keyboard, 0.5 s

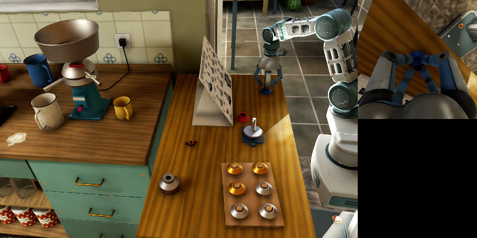R 377 860 1306, 0 100 0, -22 0 -98, 34, tips 0 -28 156, 26 0 156, 0 26 156, -26 0 156. Base. Camera 1769, -4 63 78, 100 7 0

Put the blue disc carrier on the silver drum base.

> d1 f5 x27 thumb 0 8 -1 index -9 0 -1 middle 0 -9 -1 ring 9 0 -1
